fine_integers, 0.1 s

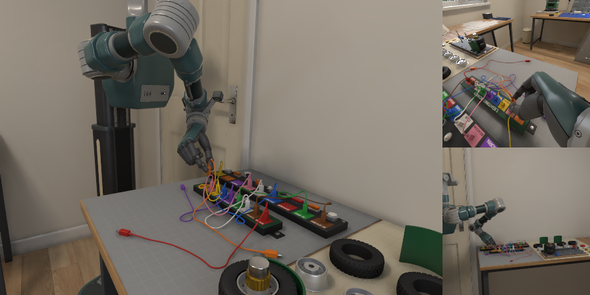R 411 -106 80, 62 -8 -78, -13 -99 0, 0, tips 15 37 124, 16 58 125, 7 45 64, -10 43 57, -22 41 52. Base. Camera 810 -708 293, -50 84 -21, 86 52 3
41131,-10570,7993,29244,-1894,10179,0,1516,3678,12362,1590,5757,12503,682,4514,6355,-985,4266,5657,-2188,4137,5152,0,0,0

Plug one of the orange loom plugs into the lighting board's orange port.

41121,-10549,7959,29250,-1905,10139,14,1525,4334,12193,1681,5120,12307,676,4516,6416,-996,4300,5687,-2125,4159,5240,-2,-2,-1
